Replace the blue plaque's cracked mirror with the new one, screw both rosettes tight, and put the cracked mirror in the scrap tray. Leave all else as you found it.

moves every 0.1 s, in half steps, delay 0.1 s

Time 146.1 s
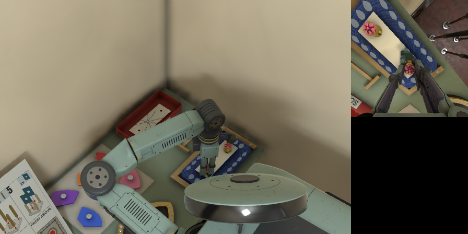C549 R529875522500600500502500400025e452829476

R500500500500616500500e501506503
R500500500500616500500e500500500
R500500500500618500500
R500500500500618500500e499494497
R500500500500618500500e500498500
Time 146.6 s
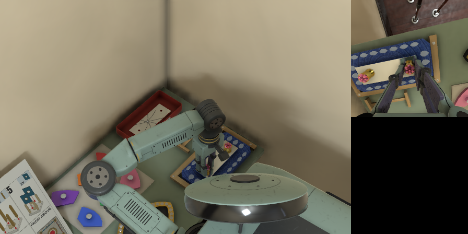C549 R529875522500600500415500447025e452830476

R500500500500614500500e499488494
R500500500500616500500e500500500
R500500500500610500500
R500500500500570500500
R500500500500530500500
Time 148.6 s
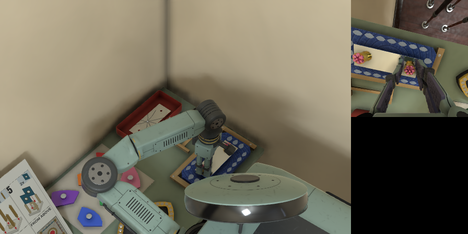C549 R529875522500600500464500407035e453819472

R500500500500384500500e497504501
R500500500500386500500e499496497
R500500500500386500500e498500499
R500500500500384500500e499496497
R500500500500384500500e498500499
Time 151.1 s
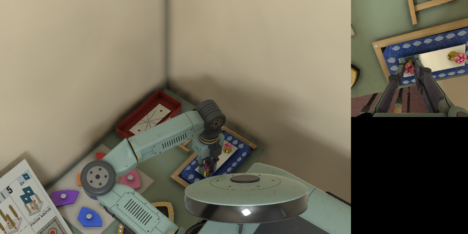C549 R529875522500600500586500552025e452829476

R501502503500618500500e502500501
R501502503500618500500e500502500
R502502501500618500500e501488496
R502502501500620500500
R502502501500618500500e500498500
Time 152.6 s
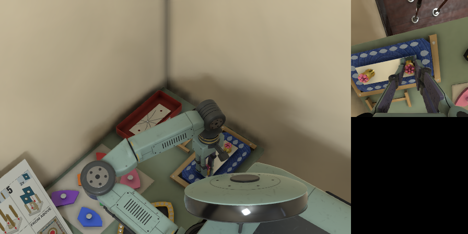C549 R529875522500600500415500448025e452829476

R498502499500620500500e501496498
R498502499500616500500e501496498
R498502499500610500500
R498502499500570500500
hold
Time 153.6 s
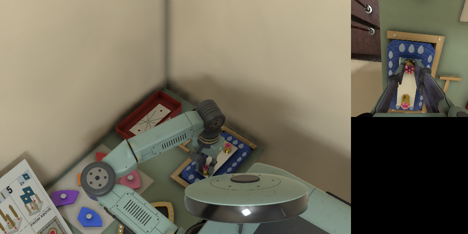C549 R529875522500600500417500556026e452831477

R500498500500414500500
R500498500500396500500
R499500502500390500500
R499500502500390500500
R500500500500390500500e502476489
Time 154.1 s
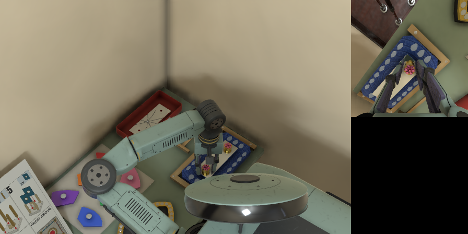C549 R529875522500600500401500489035e453823474

R500498500501390498500e502488494
R500500500501390498500e502490494
R500500500500390500500e501496498
R500500500500390500500e502498501
R500500500500392500500e499504502
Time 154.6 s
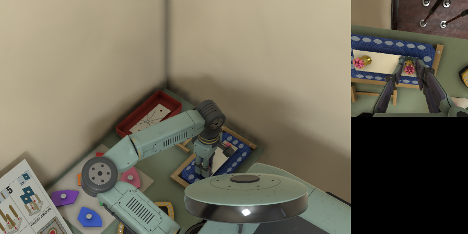C549 R529875522500600500454500411035e453819472

R500500500500392500500e500500500
R500500500500390500500e499506502
R500500500500390500500
R500500500500390500500e500500500
R500500500500392500500e500500500
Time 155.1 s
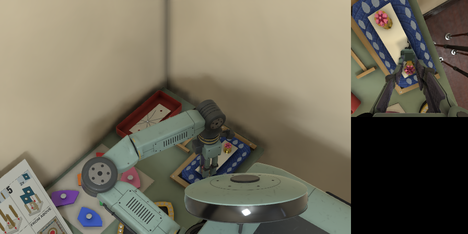C549 R529875522500600500548500412035e454818472

R500500500500392500500e497514505
R500500500500392500500
R500500500500390500500e499504502
R500500500500390500500e500500500
R502502501501392498500e498510503
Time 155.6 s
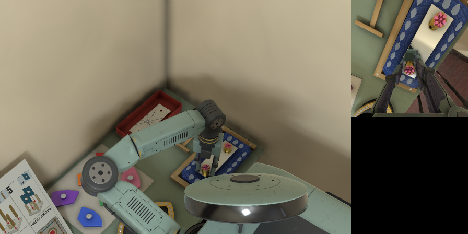C549 R528875522500600500599500490035e454818472

R500500500500390500500e501496498
R500500500500392500500e500500500
R500500500500390500500e501496498
R500500500500390500500e499504502
R500500500500398500479e499502502
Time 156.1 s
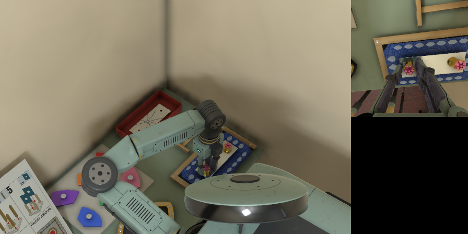C549 R529875522500600500565500576035e453819472

R500500500500436500500
R500500500500486500500
R500500500500544500500
R500500500500586500500e495540516
R500500500500608500500
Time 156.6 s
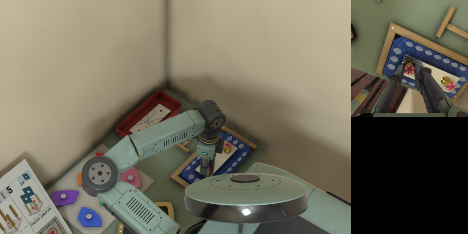C549 R529875522500600500535500594025e453820473

R500500500500610500500
R500500500500610500500
R500500500500612500500e501512506
R500500500500610500500
R500500500500608500500e503494499
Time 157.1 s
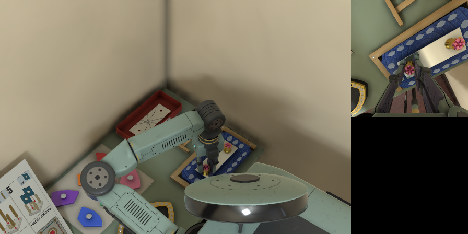C549 R529875522500600500597500523025e452829476

R502500501500610500500e502498501
R500500500500610500500e501494498
R500500500500610500500e501494498
R500500500500610500500
R500500500500608500500e500500500
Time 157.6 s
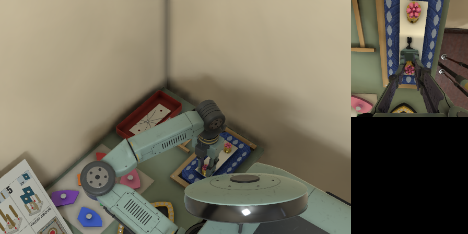C549 R529875522500600500574500432025e452829476

R500500500500610500500
R500500500500610500500e500500500
R500500500500606500500e499494497
R500500500500590500500
R500500500500572500500e501494498
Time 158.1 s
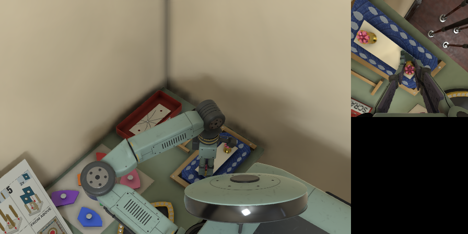C549 R529875522500600500486500401025e452829476

R500500500500562500500e501488496
R500500500500560500500
R500500500500560500500
R500500500500558500500
R500500500500478500500
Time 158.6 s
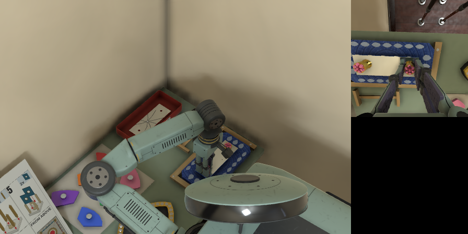C549 R529875522500600500434500425025e452830476

hold
hold
hold
hold
R500500500500524500500
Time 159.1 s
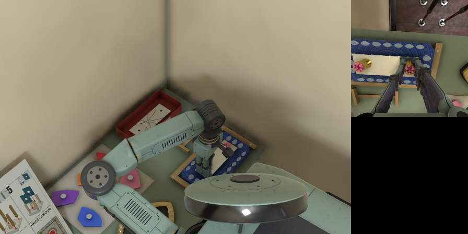C549 R529875522500600500441500419025e452829476

R500500500500550500500
R500500500500562500500e499494497
R500500500500560500500e500482493
R500500500500540500500
hold
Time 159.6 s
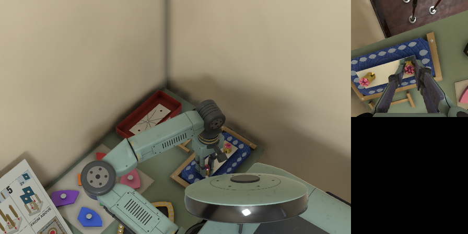C549 R528875522500600500414500450025e452828476

R500500500500504500500
hold
R500500500500502500511
hold
hold
hold
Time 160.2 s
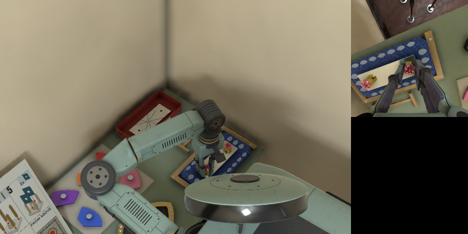C549 R528875522500600500412500452029e452828476

R500496500
R500478500
R501456498
R502424489
R503400478502500501540
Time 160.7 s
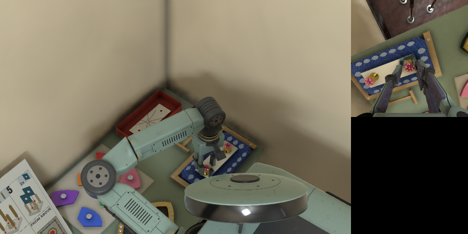C549 R529871522500600500412500453036e453826476

R506398454500500500540
R510412437500500500540
R509434439500500500540
R506456451500500500536
R503480473497500501500
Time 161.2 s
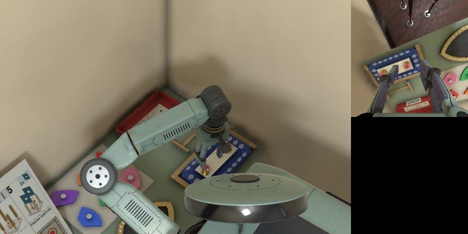C549 R530848511500600501412501453057e454815470

R501494491
hold
hold
hold
hold
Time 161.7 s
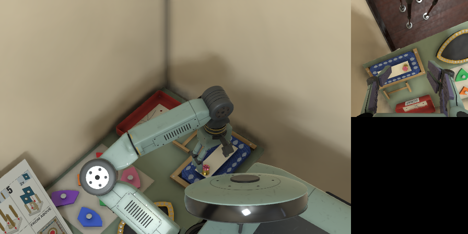C549 R531845507500600500412500453084e454813469

hold
hold
hold
hold
hold
